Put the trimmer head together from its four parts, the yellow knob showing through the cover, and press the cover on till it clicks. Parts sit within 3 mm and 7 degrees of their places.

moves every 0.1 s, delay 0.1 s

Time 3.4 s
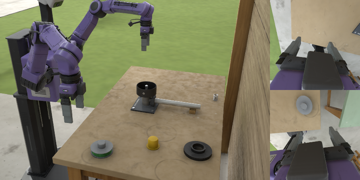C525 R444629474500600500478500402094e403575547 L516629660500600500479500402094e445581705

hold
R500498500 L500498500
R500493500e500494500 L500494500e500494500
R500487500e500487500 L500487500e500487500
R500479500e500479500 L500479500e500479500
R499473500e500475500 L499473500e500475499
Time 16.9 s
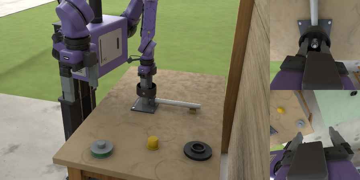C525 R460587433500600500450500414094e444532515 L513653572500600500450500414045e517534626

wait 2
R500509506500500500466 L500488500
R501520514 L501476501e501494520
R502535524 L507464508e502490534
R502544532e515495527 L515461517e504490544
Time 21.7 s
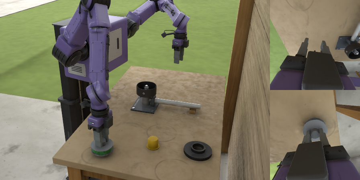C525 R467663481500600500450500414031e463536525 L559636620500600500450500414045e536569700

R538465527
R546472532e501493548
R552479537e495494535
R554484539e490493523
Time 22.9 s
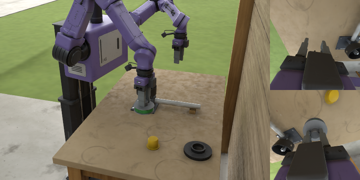C525 R511643523499600499450499414031e456530549 L559636620500600500450500414045e536569700

R517483568e487494497
R511483569e487495496
R504483569e488495494
R499484569e490496493
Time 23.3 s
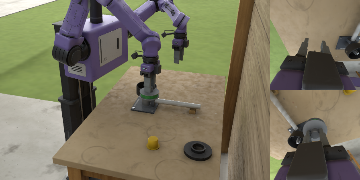C525 R515637545500600499450499414031e452528550 L559636621500600500450500414045e536569700

R495487569e494498492
R493493567e501500493
R493502554e508503493
R495510538e513504494
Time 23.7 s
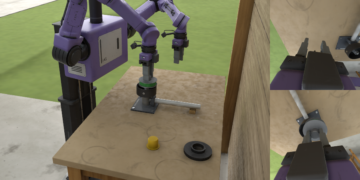C525 R514634567500600499450499414031e451527548 L559635621500600500450500414045e536569700

R497510520e512504494
R499506509
hold
hold
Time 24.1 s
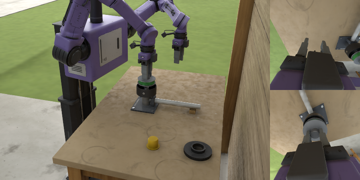C525 R513637572500600500450500414031e454528547 L559636620500600500450500414045e536569700

R500500500
hold
R500504500
R500511500e509504495
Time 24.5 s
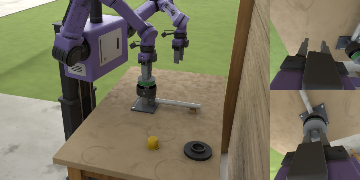C525 R513637572500600500450500414031e454529547 L559636621500600500450500414045e536569700

R500519500e515507491
R500523500e520510488
R500523500e518510490
R500519500e515508492
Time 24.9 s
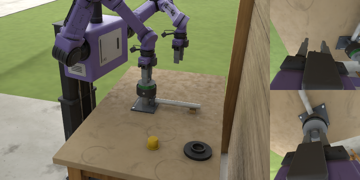C525 R513644572500600500450500414031e460531544 L559636620500600500450500414045e536569700

R500513500e510506495
hold
hold
hold
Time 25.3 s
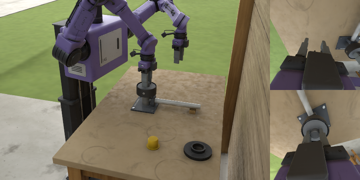C525 R513648572500600500450500414031e462533542 L559636620500600500450500414045e536569700

R500500500
hold
R500500500500500500523
hold
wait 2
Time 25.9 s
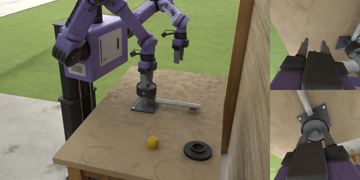C525 R513648572500600500450500414054e462533542 L559636620500600500450500414045e536569700

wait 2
R500487499
R500475496500500500516
R501470481
R501477462
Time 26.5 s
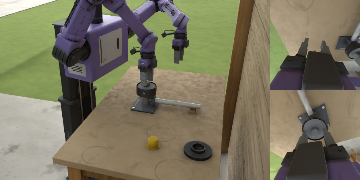C525 R514642570500600500450500414070e458531540 L559636621500600500450500414045e536569700

R502492444
R502505434
R503515430e497507462
R503519429e499510461
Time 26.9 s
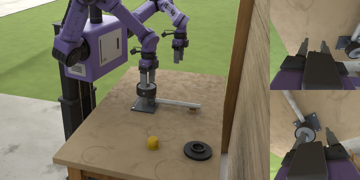C525 R514641551500600501450501414070e454531528 L559636620500600500450500414045e536569700

R503520429
R503521429
R503520428
R503520428
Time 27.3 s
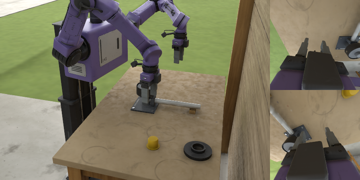C525 R515647527500600501450501414070e454536516 L559636620500600500450500414045e536569700

R503520428e498520464
R503521428
R503522428
R503523431
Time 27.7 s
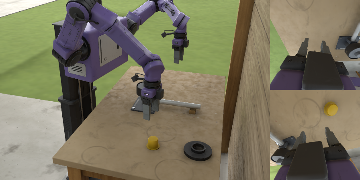C525 R515654503500600501450501414070e453543504 L559636620500600500450500414045e536569700

R502523444
R502521459
R501514477
R501507490
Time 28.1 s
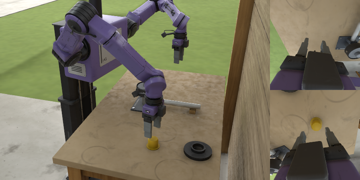C525 R515661488500600501450500414070e454550497 L559636620500600500450500414045e536569700

hold
hold
hold
hold
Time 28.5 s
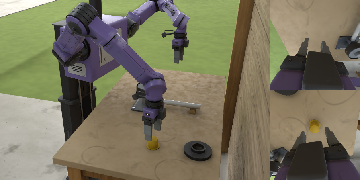C525 R516662487500600500450500414070e454550497 L559636620500600500450500414045e536569700

R501509500
R502517501
R502524501e510514494
R502524500e510514494
R501521500e508512495
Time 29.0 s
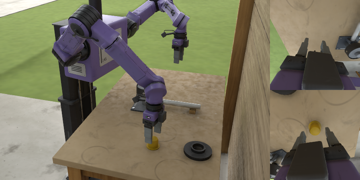C525 R516667487500600500450500414070e457554495 L559636621500600500450500414045e536569700

R500517500e507509498
R499511501e504505499
Re502502500
R500501500
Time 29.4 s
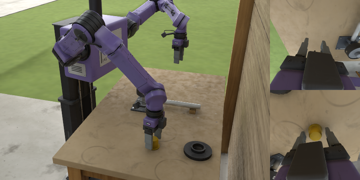C525 R516673487500600500450500414070e459556495 L559636620500600500450500414045e536569700

hold
hold
R500500500500500499460
R500500500500500499460
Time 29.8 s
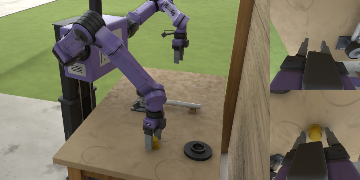C525 R516673487500600500450500414052e459556495 L559636620500600500450500414045e536569700

R500500500500500500460
R500499500500500500490
R500500500500500500490
R500500500500500500490
hold
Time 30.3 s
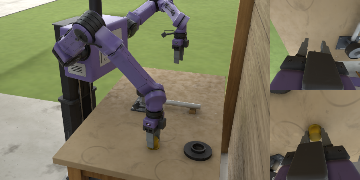C525 R516673487500600500450500414041e459556495 L559636620500600500450500414045e536569700

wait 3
R500488502
R499477506
R499466518
R497464532
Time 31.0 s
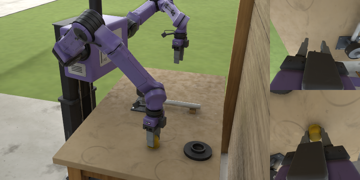C525 R516669488500600500450500414041e457552496 L559636620500600500450500414045e536569700

R497466546
R497469554
R497473559e496475528
R497475561
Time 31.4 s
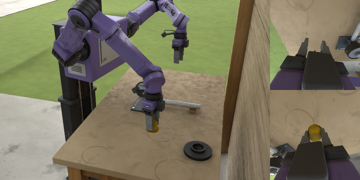C525 R516657503501600499450500414041e455543505 L559636620500600500450500414045e536569700

R496476563
R496476563
R496476564
R496476564
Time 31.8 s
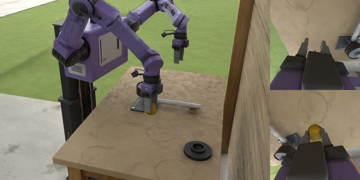C525 R515649523500600499450500414041e454536516 L559636620500600500450500414045e536569700

R497477564e496487528
R497477563
R497477563
R496477563
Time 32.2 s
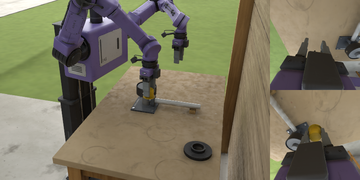C525 R514641544500600499450500414041e453531527 L559636621500600500450500414045e536569700

R496480565e500493527 L500500500
R496485563e506498519
R498495551e511502513
R499505535
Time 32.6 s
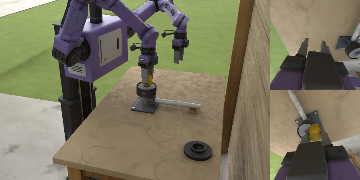C525 R513635565500600499450499414041e454530535 L559636621500600500450500414045e536569700

R500508518
hold
hold
hold
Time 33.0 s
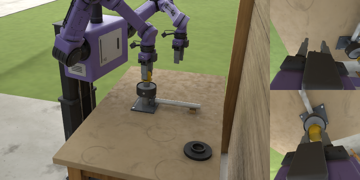C525 R514637572500600500450500414041e457531537 L559636620500600500450500414045e536569700

hold
hold
R500506500
R500512500
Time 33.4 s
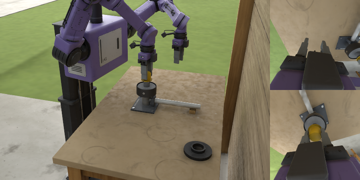C525 R513637572500600500450500414041e457531537 L559636620500600500450500414045e536569700

R499518500
R500520500
R500517500
R500514500
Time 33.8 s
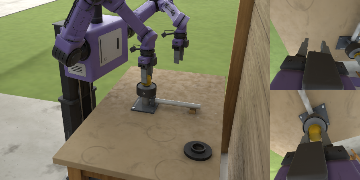C525 R513644572500600500450500414041e461532539 L559636621500600500450500414045e536569700

hold
hold
hold
hold
R500500500500500500523
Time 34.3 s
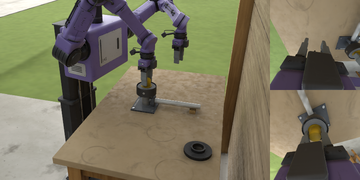C525 R513645572500600500450500414041e462533539 L559636620500600500450500414045e536569700

hold
hold
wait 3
R500487500
R501474498
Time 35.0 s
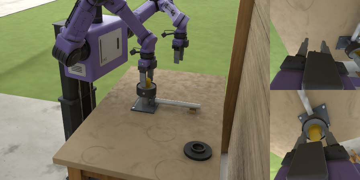C525 R513645572500600500450500414064e461533539 L559636620500600500450500414045e536569700

R506465488
R512468475501500500518
R520483458e496503470
R527499447e507510468
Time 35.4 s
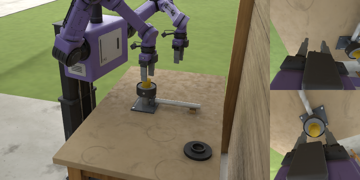C525 R516635567501600500450501414081e456531533 L559636621500600500450500414045e536569700

R531513439e515516469
R532519437e518519471
R531522436e519521471
R531522436e519523472
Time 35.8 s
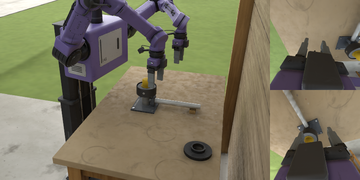C525 R525638548500600501450501414082e461537522 L559636620500600500450500414045e536569700

R531522436e519526472
R532522436e519529473
R533522436e519531474
R533523436e519533476
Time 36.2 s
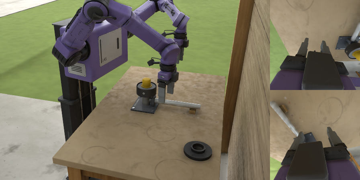C525 R535646526500600501450501414082e467546512 L559636620500600500450500414045e536569700

R532523437e520536478
R532523437e520539479
R532522437e520543481
R533522436e521547485
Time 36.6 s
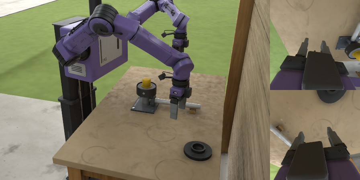C525 R546653505499600501450501414082e473559505 L559636620500600500450500414045e536569700

R533523437e522552489
R531524440e524557494
R525524451
R518523465
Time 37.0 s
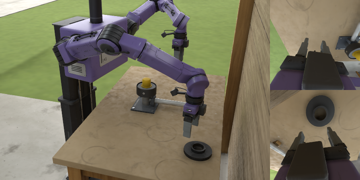C525 R556660484499600502450501414082e481577502 L559636620500600500450500414045e536569700

R511516481
hold
hold
hold
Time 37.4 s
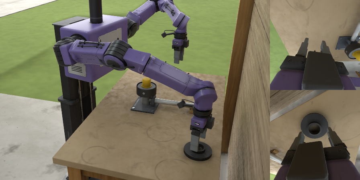C525 R559666477500600501450501414082e483584503 L559636620500600500450500414045e536569700

hold
hold
R501507501499500500500
R501514501
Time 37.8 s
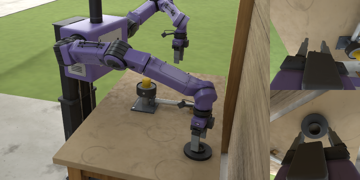C525 R559666477500600501450501414082e484584503 L559636620500600500450500414045e536569700

R501519501
R501517500499500500500
R500512500
hold
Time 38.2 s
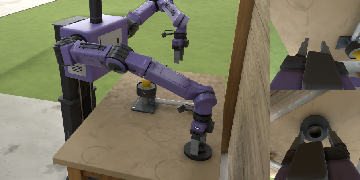C525 R559672477500600500450500414082e485588504 L559636620500600500450500414045e536569700

hold
hold
hold
R500500500500500500460
R500500500500500500460
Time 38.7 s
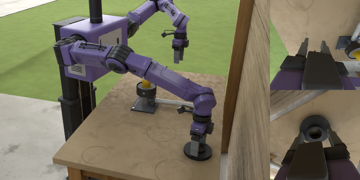C525 R559672477500600499450499414077e485588504 L559636620500600500450500414045e536569700

R500500500500500500460
R500499500500500500490
R500499500500500500490
R500499500500500500490
R500500500
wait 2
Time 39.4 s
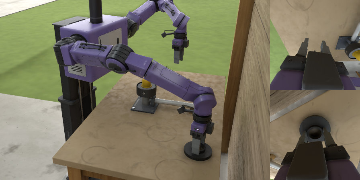C525 R559672477500600499450499414055e485588504 L559636620500600500450500414045e536569700

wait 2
R498487503
R496474508
R490463520
R483461534
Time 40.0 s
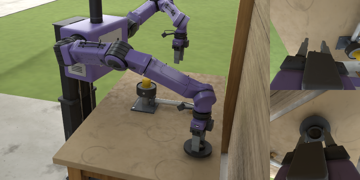C525 R558666480500600499450499414055e483581503 L559636620500600500450500414045e536569700

R476464547e477443500
R471467555
R469471559
R468473561
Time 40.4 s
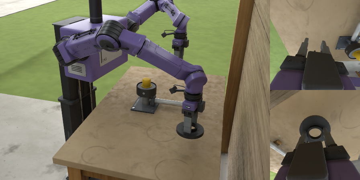C525 R551655496501600499450499414055e475562504 L559636620500600500450500414045e536569700

R468474562
R468474563
R468474562e479464521
R468474562e479468522
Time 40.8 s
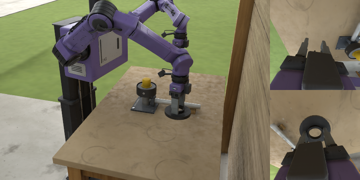C525 R540646517501600499450499414055e469547512 L559636621500600500450500414045e536569700

R468474562
R468474562
R468474562
R468474562
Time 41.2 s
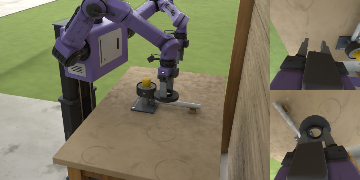C525 R530637538501600499450499414055e461537521 L559636620500600500450500414045e536569700

R468474563e479479526
R468476563
R468481563
R469489561e491492517
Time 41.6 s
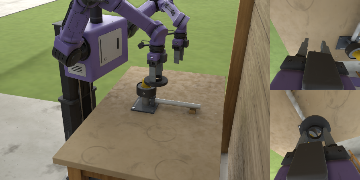C525 R520629558501600499450499414055e454531530 L559636620500600500450500414045e536569700

R475502549e500498511
R483513534
R492514516
hold
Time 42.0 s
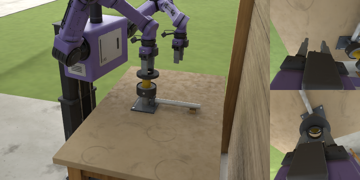C525 R514632572500600499450499414055e455530534 L559636621500600500450500414045e536569700

R499502502
hold
hold
R500500500
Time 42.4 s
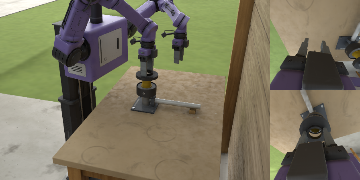C525 R513632572500600499450499414055e455530534 L559636621500600500450500414045e536569700

hold
R499503499501500500500
R498505498
R498511498
R499516499
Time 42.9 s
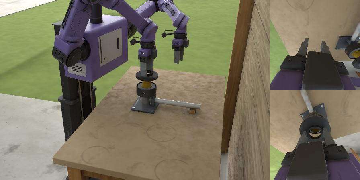C525 R513633572500600500450500414055e456531534 L559636620500600500450500414045e536569700

R499520500
R500522501
R500523500
R500522500
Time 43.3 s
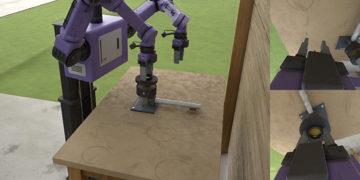C525 R513640572500600500450500414055e460532536 L559636621500600500450500414045e536569700

R499519500
R500514500
R500508500
hold
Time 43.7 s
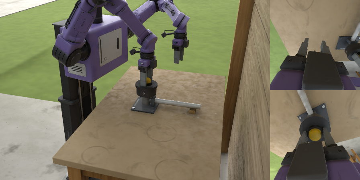C525 R513646572500600500450500413055e463534537 L559636620500600500450500414045e536569700

hold
R500504500
R500508500
R500510500
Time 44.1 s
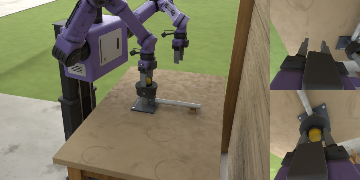C525 R513646572500600500450500413055e463534538 L559636621500600500450500414045e536569700

R500513500
R500515500
R500515500
R500515500
